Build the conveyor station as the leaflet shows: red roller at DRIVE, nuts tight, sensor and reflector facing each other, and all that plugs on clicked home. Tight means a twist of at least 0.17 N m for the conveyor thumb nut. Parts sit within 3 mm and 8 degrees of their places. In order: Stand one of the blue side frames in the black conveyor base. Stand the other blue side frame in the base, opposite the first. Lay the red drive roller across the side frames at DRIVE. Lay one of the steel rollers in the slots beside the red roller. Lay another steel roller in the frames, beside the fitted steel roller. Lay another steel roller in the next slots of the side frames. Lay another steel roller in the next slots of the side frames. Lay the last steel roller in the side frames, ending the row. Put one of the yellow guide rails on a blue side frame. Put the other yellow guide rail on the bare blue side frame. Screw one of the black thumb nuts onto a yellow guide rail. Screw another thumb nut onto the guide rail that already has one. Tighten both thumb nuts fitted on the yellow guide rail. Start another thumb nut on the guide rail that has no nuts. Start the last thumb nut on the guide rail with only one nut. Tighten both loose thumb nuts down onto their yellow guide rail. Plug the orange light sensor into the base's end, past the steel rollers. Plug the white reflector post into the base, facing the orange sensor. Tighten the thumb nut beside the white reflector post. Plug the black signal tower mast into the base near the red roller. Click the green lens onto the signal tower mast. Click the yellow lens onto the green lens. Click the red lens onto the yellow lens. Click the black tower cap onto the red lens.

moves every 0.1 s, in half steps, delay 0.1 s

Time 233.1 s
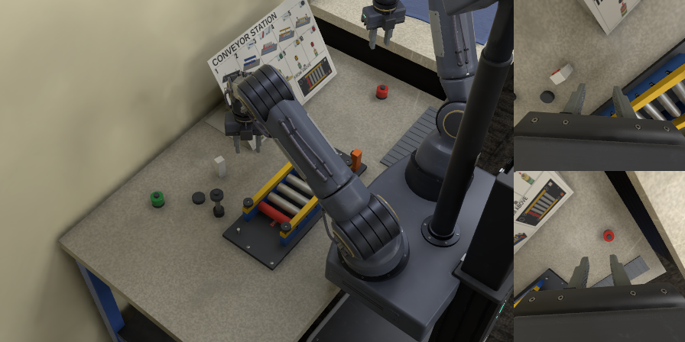C551 R578811617500600500596500529034e594707555 L481837542500600500600500509044e497729483

L423510496502432502500
L442512497500448502500
L470508499500472500500
hold
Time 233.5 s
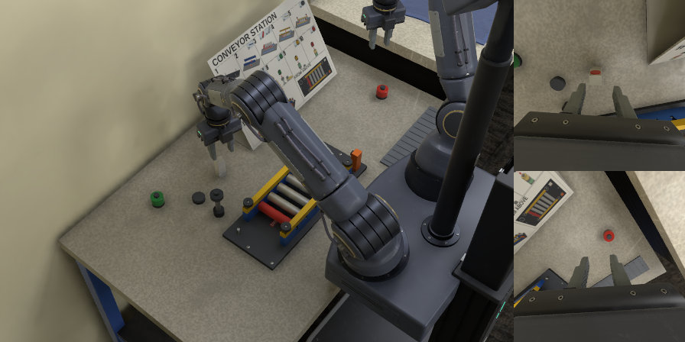C551 R577811617500600500596500529034e594707555 L464840541500600500582500557044e494734485

hold
hold
hold
hold
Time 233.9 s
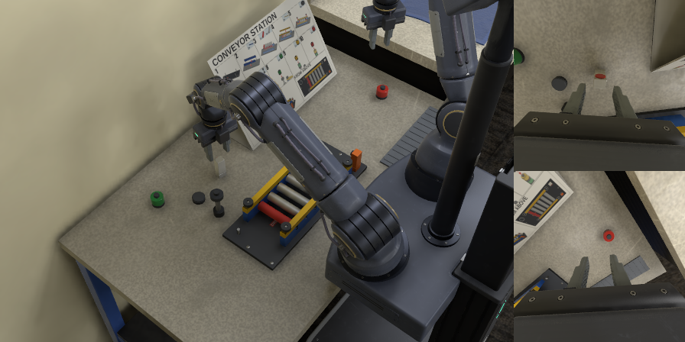C551 R578811617500600500596500529034e594707555 L463840541500600500580500560044e493735485

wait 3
L502528498
L502554500500502500500
L500554498
L500534498
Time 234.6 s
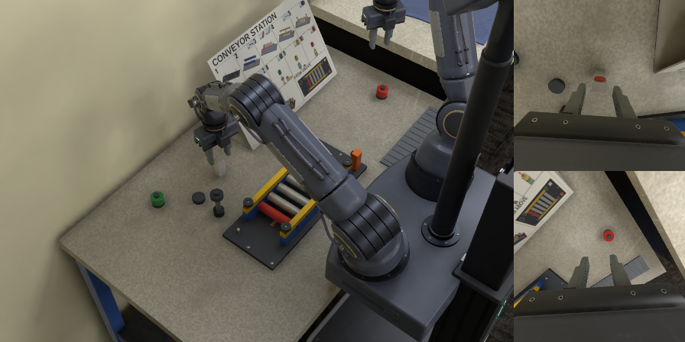C551 R578811617500600500596500529034e594707555 L463846541500600500580500560044e492738487

L502514498
hold
hold
L500498498500500500460
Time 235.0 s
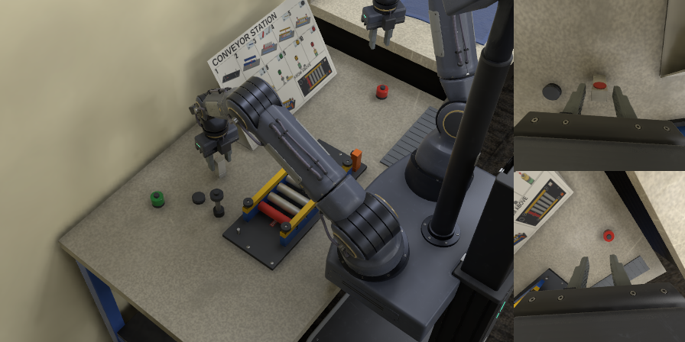C551 R578811617500600500596500529034e594707555 L463851541500600500580500559044e491741489

L500498498500500500460
L500498498500500500460
hold
L502498498500500500466
hold
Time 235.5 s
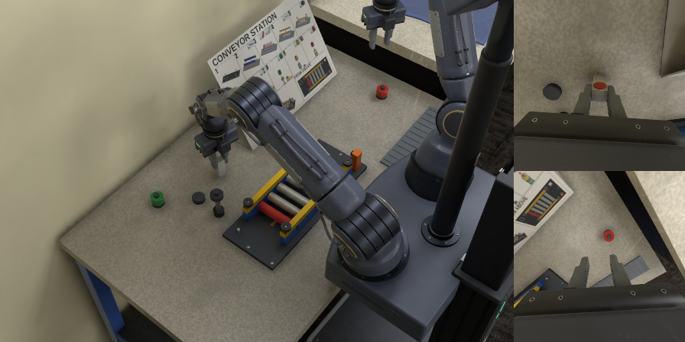C551 R578811617500600500596500529034e594707555 L463851541500600500580500559023e491741489

hold
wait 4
L518476504502522500500
L537454511502546500500
L557450515500566502500
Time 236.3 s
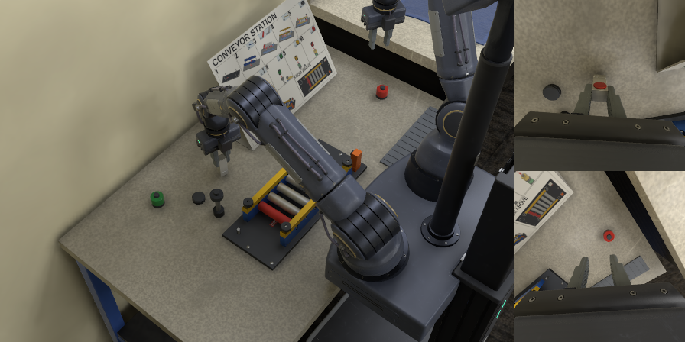C551 R577811617500600500596500529034e594707555 L465847542500600501586499550023e492740488

L570460518498580500500
L576466520498586500500
L578468522500588500500
L580468521500588500500
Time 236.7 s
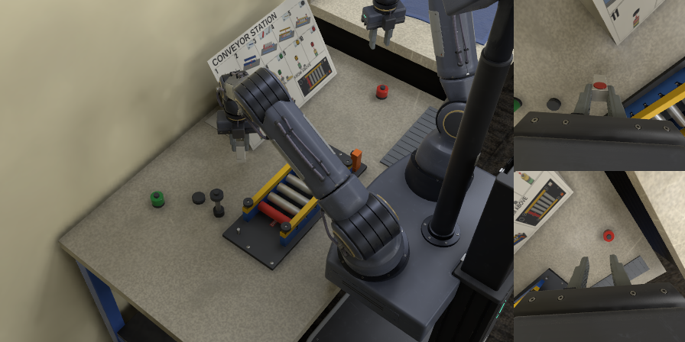C551 R578811617500600500596500529034e594707555 L480839547500600500600500494023e496733486

L576468522500588500500
L578468522500590500500e504496502
L578468522500590500500e504498504
L576466522500588500500
